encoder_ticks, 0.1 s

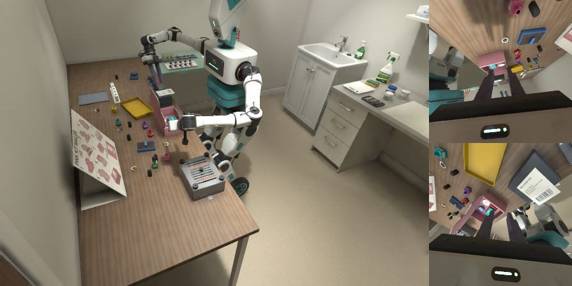R joints 99 72 -92 108 -59 79 -81, 411 -241 201, -2 51 -86, -90 -38 -21, 36. L joints 69 56 -66 77 -52 82 -85, 503 211 163, -7 -78 -62, 99 -15 8, 36. Torso joints 308. Base. Camera 918 1213 953, -43 -64 -64, -85 52 5
3180,2871,1003,3274,1373,2947,1121,36,2830,2683,1298,2922,1452,2979,1081,36,308,0,0,2048

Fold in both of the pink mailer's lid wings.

3138,2874,998,3209,1427,2914,1107,36,2819,2634,1298,2847,1480,2979,1103,36,308,0,0,2048
